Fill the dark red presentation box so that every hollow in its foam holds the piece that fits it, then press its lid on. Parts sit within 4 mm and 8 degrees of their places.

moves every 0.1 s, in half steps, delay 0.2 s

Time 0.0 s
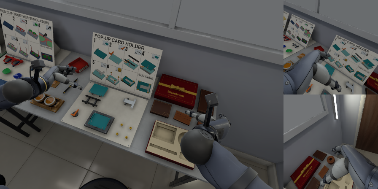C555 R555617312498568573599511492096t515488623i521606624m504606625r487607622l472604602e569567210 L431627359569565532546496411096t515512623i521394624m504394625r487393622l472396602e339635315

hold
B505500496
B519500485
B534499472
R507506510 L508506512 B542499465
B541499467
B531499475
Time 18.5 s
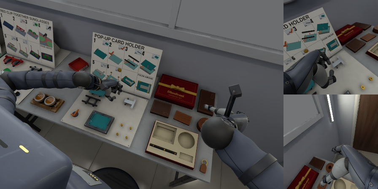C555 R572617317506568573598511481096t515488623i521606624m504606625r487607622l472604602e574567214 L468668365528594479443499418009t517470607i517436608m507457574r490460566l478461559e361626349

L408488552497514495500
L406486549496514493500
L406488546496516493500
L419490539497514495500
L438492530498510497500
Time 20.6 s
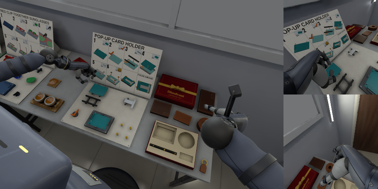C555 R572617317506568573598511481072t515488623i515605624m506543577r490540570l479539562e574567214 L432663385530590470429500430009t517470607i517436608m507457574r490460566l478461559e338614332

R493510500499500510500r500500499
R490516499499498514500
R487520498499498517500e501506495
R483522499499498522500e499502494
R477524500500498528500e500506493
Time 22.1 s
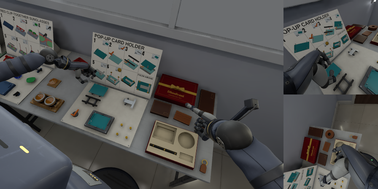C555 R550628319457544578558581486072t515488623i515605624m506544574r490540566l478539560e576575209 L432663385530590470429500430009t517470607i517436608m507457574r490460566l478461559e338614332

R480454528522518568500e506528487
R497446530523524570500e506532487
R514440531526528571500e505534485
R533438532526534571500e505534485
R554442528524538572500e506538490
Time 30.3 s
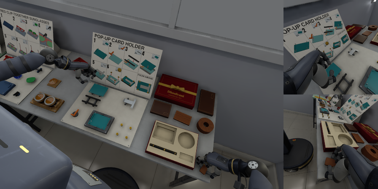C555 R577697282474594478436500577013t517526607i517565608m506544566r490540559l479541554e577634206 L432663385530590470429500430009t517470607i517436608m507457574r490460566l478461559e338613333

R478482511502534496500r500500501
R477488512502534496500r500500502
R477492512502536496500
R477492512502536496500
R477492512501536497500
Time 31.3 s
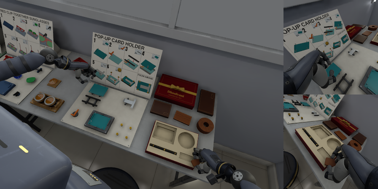C555 R565689288473596496491501600014t518526607i518565608m506544568r490541560l478541554e580598201 L432663385530590470429500430009t517470607i517436608m507457574r490460566l478461559e338613333

R471492517503534498500e489380651
R471494517503532498500
R478494513501534495500
R479496512501534495500
R479500512501534495500
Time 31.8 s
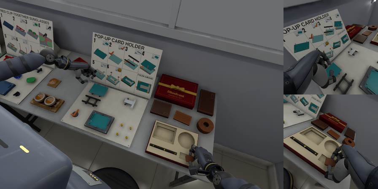C555 R559687292476597506522500597013t518526606i517565608m506544568r490541560l478541554e578571230 L431664385530590470429500430009t517470607i517436608m507457574r490460566l478461559e338613333

R482508508502528496500e495510550
R489520504501518497500e511530519
R497524502501510497500
R500514500
hold
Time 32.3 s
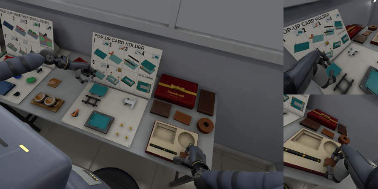C555 R554689295482598512548498588013t518526607i517565608m506544568r490541560l478541554e575570250 L431663385530590470429500430009t517470607i517436608m507457574r490460566l478461559e338613333

R498498501
hold
hold
R503502501498496501500
R505504501498492501500
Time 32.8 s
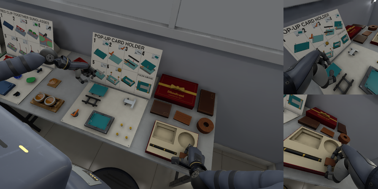C555 R554691295483598513549497587013t518526607i517565608m506544568r490541560l478541554e576572251 L431663385530590470429500430009t517470607i517436608m507457574r490460566l478461559e338613333

R504508502
R501510502
hold
R500502500
hold
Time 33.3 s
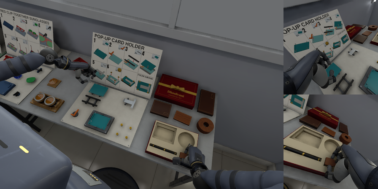C555 R554692295483598511546498589013t518526607i517565608m506544568r490541560l478541554e576573251 L432663385530590470429500430009t517470607i517436608m507457574r490460566l478461559e338613333

hold
R499500498500502500500
R501500497500504500500
hold
R499500498
hold
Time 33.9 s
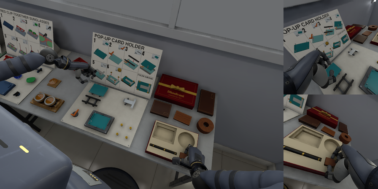C555 R554693295483598512547498588013t518526607i517565608m506544568r490541560l478541554e576573251 L432663385530590470429500430009t517470607i517436608m507457574r490460566l478461559e338613333

hold
Ri501497499
Rt500501500i500499500
Rt500499500i500501500
Rt500497500i500502500
Rt500496500i500503499
Rt499496500i499503500
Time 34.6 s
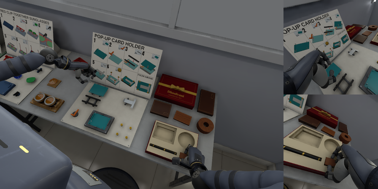C555 R554693295483598512547498588014t518526607i517566609m506544568r490541560l478541554e576573251 L432663385530590470429500430009t517470607i517436608m507457574r490460566l478461559e338613333

hold
hold
R500498500t500499500i500501500
R500488500
R500474500t500501500i500502499m500500502r500500502l500500501
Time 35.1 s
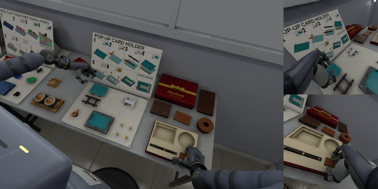C555 R554693295483598512547498588021t517521606i517569609m506544568r490541560l478541554e576573251 L432663385530590470429500430009t517470607i517436608m507457574r490460566l478461559e338613333

R498456501t500502500i500501499m500500504l501498503
R491444505503498501500m500500505r500500502
R473444521506494506500r500500502l501499503
R455454534508488509500m500500502r500500502l500500502
R448466542509486511500r500500502
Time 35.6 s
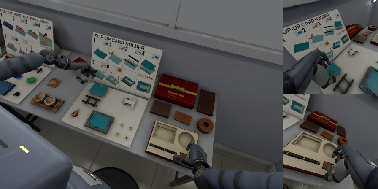C555 R553682296482598513547497588020t517523606i517571608m506544572r490541563l479539557e573565248 L432663385530590470429500430009t517470607i517436608m507457574r490460566l478461559e338613333

R450476541509486511500l500500501
R468488524505492509500m500500501r500499501
Rr500499501
hold
hold
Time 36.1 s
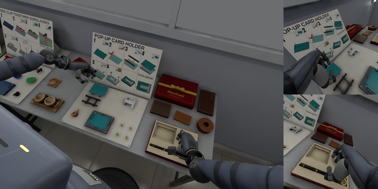C555 R541675305473595516538495592020t517523606i517571608m506544574r490541565l479539559e571561247 L432663385530590470429500430009t517470607i517436608m507457574r490460566l478461559e338613333

hold
Rt500498504i499503506
Rt501489513i498514514
Rt500477517i498526516
Rt499472512i500528508
Rt500478503
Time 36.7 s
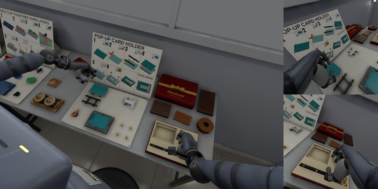C555 R541675305472595517538495592026t518519612i515577616m506544574r490540566l479539559e571562247 L432663385530590470429500430009t517470607i517436608m507457574r490460566l478461559e338613333

Rt498489499
Rt498495499
Ri500501500
hold
R500498500t500499500
R498494501502500503500
R496490500504498507500
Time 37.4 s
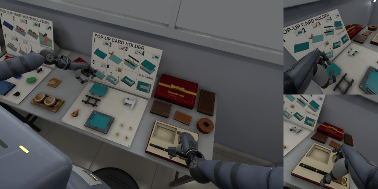C555 R542675305472595517538495592071t515488623i515605624m506544574r490540566l479539559e571562247 L432663385530590470429500430009t517470607i517436608m507457574r490460566l478461559e338613333

R493486500504496511500
R492480498506496515500
R489476497508496518500e514516438
R485474498508494521500
R482472497508492521500
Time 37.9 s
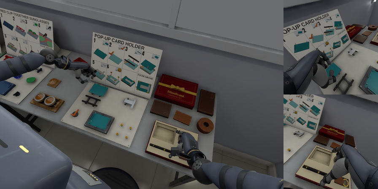C555 R540672305465592520537494593072t515487623i515604624m506544574r490540566l479539559e574564238 L432663385530590470429500430009t517470607i517436608m507457574r490460566l478461559e338613333

R480472493510488520500e518544417
R476472491510486520500e515554416
R476476491507486519500e513568416
R472480491506484518500e511584421
R471486494505482513500e509596429
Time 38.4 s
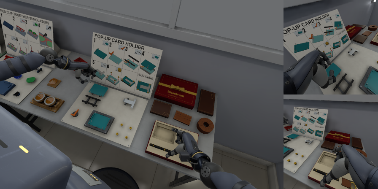C555 R534664304447581523529493595072t515487623i515604624m506544574r490540566l479539559e578573217 L432663385530590470429500430009t517470607i517436608m507457574r490460566l478461559e338613333

R470492497506482510500e506604443
R472498500504484507500e501614455
R474500506502486503500e501614474
R475504517501488497500e498614492
R477506523501490495500e493612509
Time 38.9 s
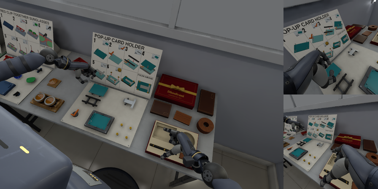C555 R526661302434574517515491598072t515487623i515604624m506544574r490540566l479539559e579599200 L432663385530590470429500430009t517470607i517436608m507457574r490460566l478461559e338613333

R480506528502492492500
R481504535501496490500
R483500538501498490500
R484496540501500490500e489576548
R487494540501502490500e487568552
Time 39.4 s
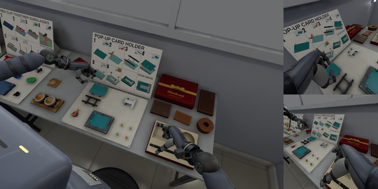C555 R520662308437577512506489599072t515487623i515604624m506544574r490540566l479539559e578628203 L432663385530590470429500430009t517470607i517436608m507457574r490460566l478461559e338613333

R487492538504504491500e486554550
R490490534502504492500e487544545
R491490528502504492500e490536538
R494492522501504495500e492524530
R495494515501504497500
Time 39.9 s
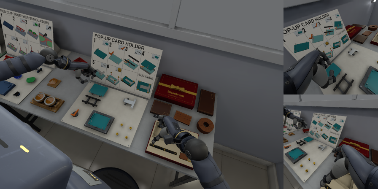C555 R516661319444582514507487599072t515487623i515604624m506544574r490540566l479539559e574645217 L432663385530590470429500430009t517470607i517436608m507457574r490460566l478461559e338613333

R498496508
hold
R500500500502500499500
hold
hold
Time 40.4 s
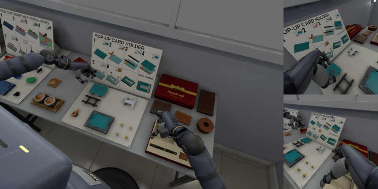C555 R516660323447583516509487599072t515487623i515604624m506544574r490540566l479539559e573649222 L432663385530590470429500430009t517470607i517436608m507457574r490460566l478461559e338613333

R500524500
R500550500
R497570499
R500578500
R500574500
